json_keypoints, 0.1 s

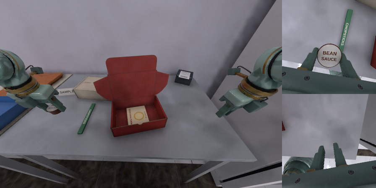R 445 -321 151, 14 0 -99, 26 -97 3, 23. L 476 360 142, 18 0 -98, 0 -100 0, 53. Base. Head 0 40. Camera 214 -1 442, 76 0 -65, 0 -100 0
{"right": {"points": [428.5, -321.1, 269.6, 439.6, -300.1, 150.1, 450.6, -341.4, 151.5]}, "left": {"points": [454.7, 359.6, 260.3, 475.8, 323.0, 142.2, 475.8, 396.0, 142.2]}, "base": [0.0, 0.0, 0.000], "head": [-0.001, 0.701]}

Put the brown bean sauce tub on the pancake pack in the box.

{"right": {"points": [428.6, -320.5, 269.8, 439.8, -299.5, 150.3, 450.7, -340.8, 151.7]}, "left": {"points": [455.2, 360.1, 260.1, 476.2, 324.5, 141.9, 476.2, 395.7, 141.9]}, "base": [-12.6, -39.3, 0.083]}
